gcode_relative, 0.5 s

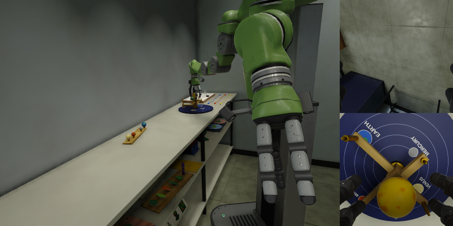R 182 -790 124, 0 0 -100, -29 96 0, 83, tips 18 -50 147, 18 49 147, -18 49 146, -18 -49 146. L 293 673 247, 4 50 -87, -54 -72 -44, 126, tips 18 74 147, 18 -74 147, -18 -74 147, -18 74 147. Base. Camera 470 925 437, -3 -97 -25, -100 5 -7

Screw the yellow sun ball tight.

T1 G91 G1 X-0.5 Y-0.2 Z-17.6 A0.4 B0.2 C14.9 S83.2
